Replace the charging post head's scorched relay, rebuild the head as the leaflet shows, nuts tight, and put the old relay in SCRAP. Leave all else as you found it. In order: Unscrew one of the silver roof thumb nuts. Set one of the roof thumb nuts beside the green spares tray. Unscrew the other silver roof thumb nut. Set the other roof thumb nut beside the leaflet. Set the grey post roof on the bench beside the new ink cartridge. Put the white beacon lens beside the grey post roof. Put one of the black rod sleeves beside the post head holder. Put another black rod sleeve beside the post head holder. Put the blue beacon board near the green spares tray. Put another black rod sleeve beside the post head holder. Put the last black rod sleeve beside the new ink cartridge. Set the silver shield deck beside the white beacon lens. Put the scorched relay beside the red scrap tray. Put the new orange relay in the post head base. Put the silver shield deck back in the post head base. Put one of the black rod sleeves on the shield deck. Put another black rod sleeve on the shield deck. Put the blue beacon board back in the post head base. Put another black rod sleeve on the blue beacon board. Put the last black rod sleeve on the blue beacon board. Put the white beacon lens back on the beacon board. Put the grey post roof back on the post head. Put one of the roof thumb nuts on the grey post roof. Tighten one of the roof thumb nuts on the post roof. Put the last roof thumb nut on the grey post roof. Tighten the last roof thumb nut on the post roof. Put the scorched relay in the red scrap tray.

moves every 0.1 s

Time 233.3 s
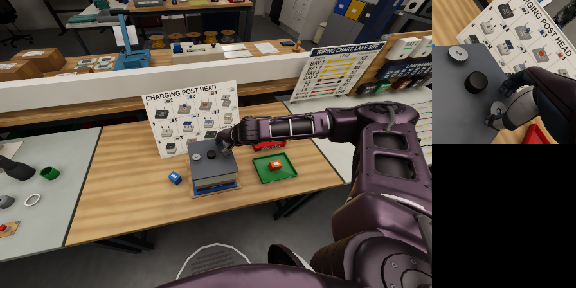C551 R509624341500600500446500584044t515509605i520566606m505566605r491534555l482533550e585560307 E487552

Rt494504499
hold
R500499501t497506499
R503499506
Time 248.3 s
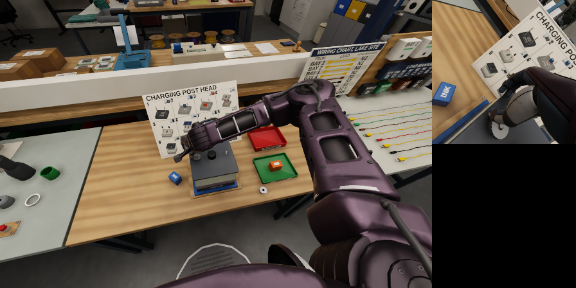C551 R476625336500600500446500584033t518520604i520566605m505566605r491533555l482533550e552556320 E487552

R510501491t500492501
R511500496t497492500
R511500501t495494500
R509500506t493496500
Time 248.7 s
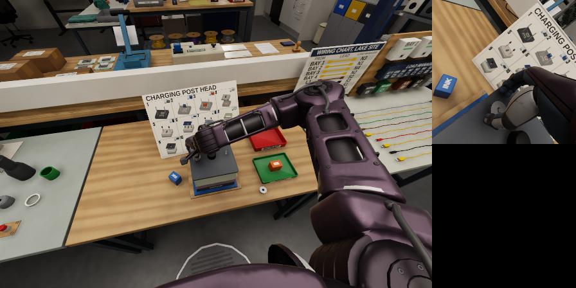C551 R480626334500600500446500584043t520510605i520566605m505566605r491533555l482533550e557556320 E487552

R507500509t492500500
R502499511t492503500
R497499512t495505500
R492499510t498506500
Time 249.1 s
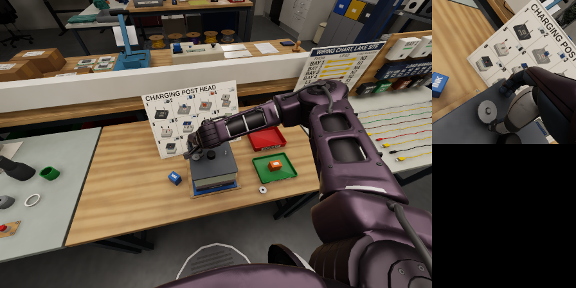C551 R482626340500600500446500584046t509507605i520566605m505566605r491533555l482533550e557556319 E487552

R489499507t500508500
R486499501t503508500
R485500496t506509500e486497503
R487500492t509507500e490500502
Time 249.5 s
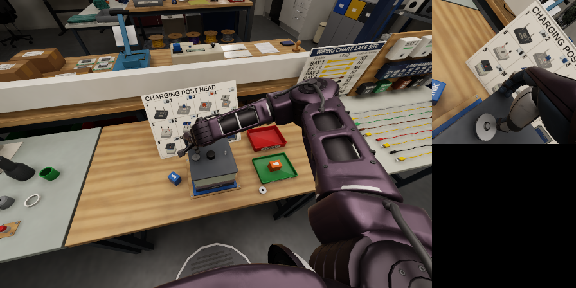C551 R477625340500600500446500584037t502516603i520566605m505566605r491533555l482533550e553555320 E487552

R489500488t513504500e493503501
R494500484t514499501e497502501
R499500483t513493501
R506501485t508490502
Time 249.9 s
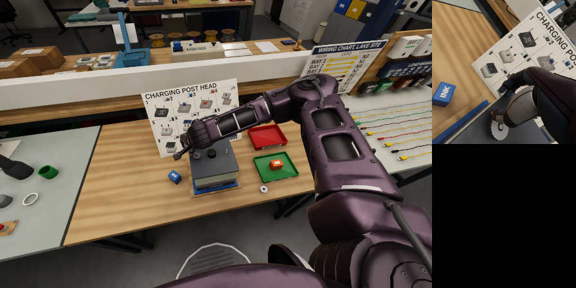C551 R476623336500600500446500584032t518521603i520566605m505566605r491533555l482533550e552553320 E487552

R510500490t504487502
R512501495t499490501
R510500499t497493501
R506500500t495496500
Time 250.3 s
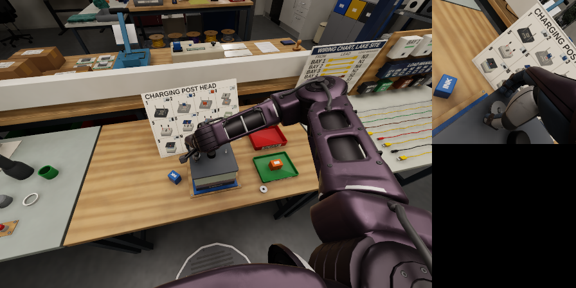C551 R480623334500600500446500584043t520510604i520566605m505566605r491533555l482533550e556554320 E487552

Rt494499500
Rt494502500
Rt496504500
R499499500t497505500
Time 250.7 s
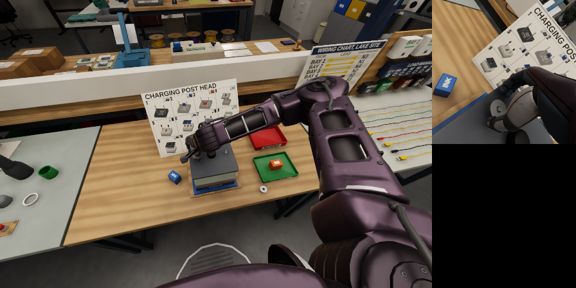C551 R481623334500600500446500584044t514509605i520566605m505566605r491533555l482533550e557554319 E487552

R502499504
R505499509t498505500
R503499513t497507499
R498499513t497508499
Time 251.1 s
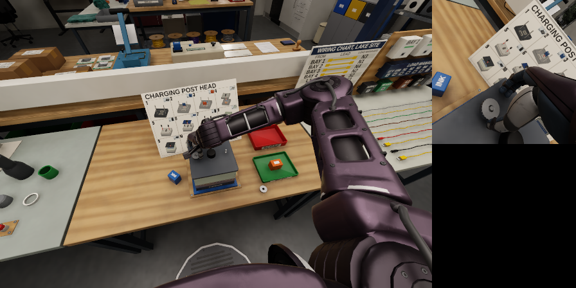C551 R482623337500600500446500584046t513507605i520566605m505566605r491533555l482533550e558554319 E487552

R492499511t498510499
R488499508t501510499
R486499503t504510500
R485500497t507508500
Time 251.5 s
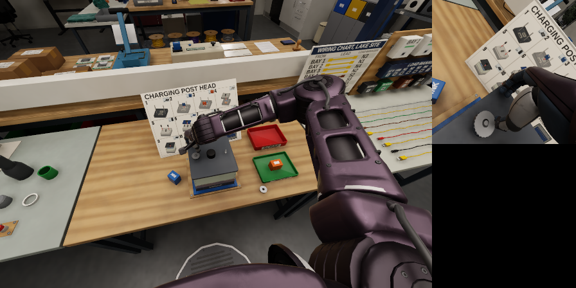C551 R478623341500600500446500584036t506517603i520566605m505566605r491533555l482533550e555554320 E487552

R487500492t508505500
R491500487t509500501
R496500485t508495501
R501500486t505492502
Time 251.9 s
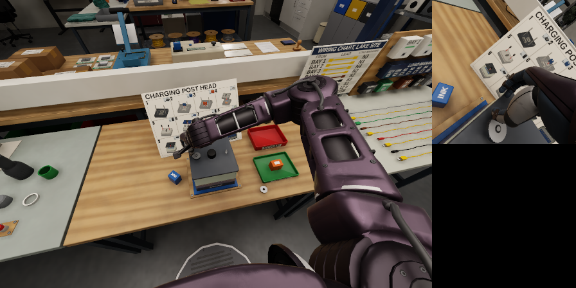C551 R476623337500600500446500584029t515524603i520566605m505566605r491533555l482533550e552554320 E487552

R506501488t503489502e504497500
R509501491t500487502e506496499
R512501495t497486501e510499498
R513500500t494489500
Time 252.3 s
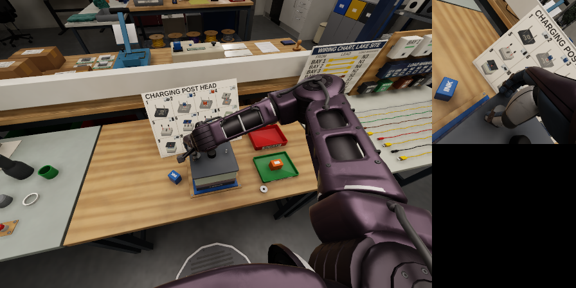C551 R479623334500600500446500584040t520513605i520566605m505566605r491533555l482533550e555553320 E487552

R511500505t492493500
R508499509t493498500
R502499511t495501500
R497500511t497503500
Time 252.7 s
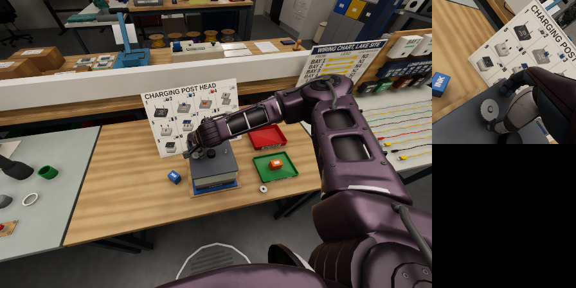C551 R482623338500600500446500584048t511506605i520566605m505566605r491533555l482533550e558553319 E487552

R493499509t498505499
R489499506t501507500
R487499502t503509500
R485499498t506510500
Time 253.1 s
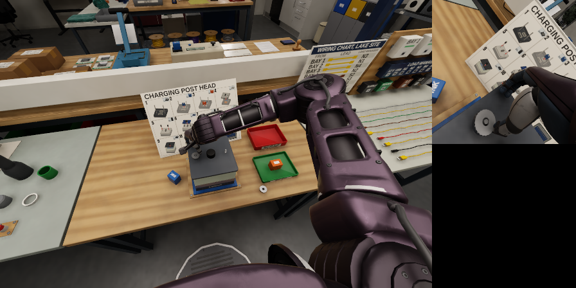C551 R478623341500600500446500584045t503508603i520566605m505566605r491533555l482533550e554553320 E487552

R486499492t510510500
R488499487t513508501
R493500483t516503501
R499500482t515496502
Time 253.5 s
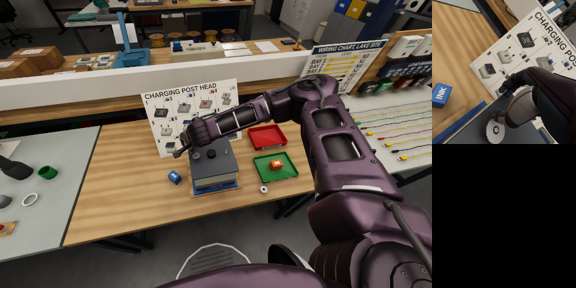C551 R475622338500600500445500584029t511524603i520566605m505566605r491533555l482533550e552553320 E487552

R506501485t510491502
R510501491t505490502
R512501496t500491501e509496499
R511500500t497493500e510496498
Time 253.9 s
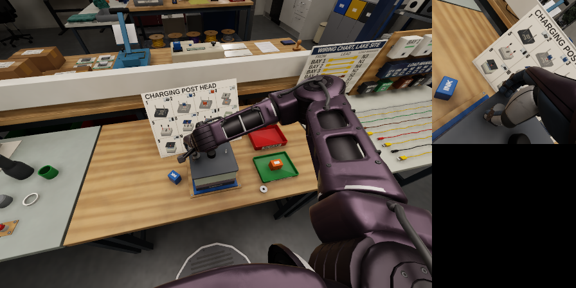C551 R480623334500600500446500584040t522513605i520566605m505566605r491533555l482533550e555554320 E487552

R509499505t496495500e509498498
R507499509t494497500
R503499512t493501500
R498500513t492504500
